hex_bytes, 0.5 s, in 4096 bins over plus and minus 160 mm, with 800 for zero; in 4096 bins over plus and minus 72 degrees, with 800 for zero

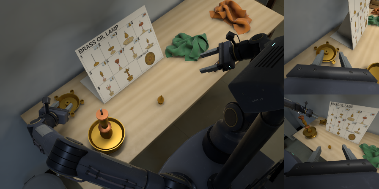R 250 910 754, -81 57 11, 14 0 99, 71. L -340 1087 659, 16 55 82, 98 -1 -19, 50. Base. Camera 1199, 0 84 55, 100 0 0

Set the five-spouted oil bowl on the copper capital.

8008008008008008005B572D70FA8C8108137F78AC800800800
